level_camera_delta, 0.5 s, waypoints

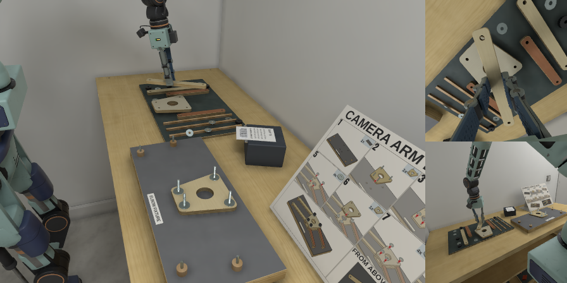R -135 419 1086, 17 99 -2, 12 0 99, 24. Base. Camera 541, 3 53 85, 100 -5 0

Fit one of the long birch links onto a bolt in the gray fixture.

R558500317499547500492 B500500500
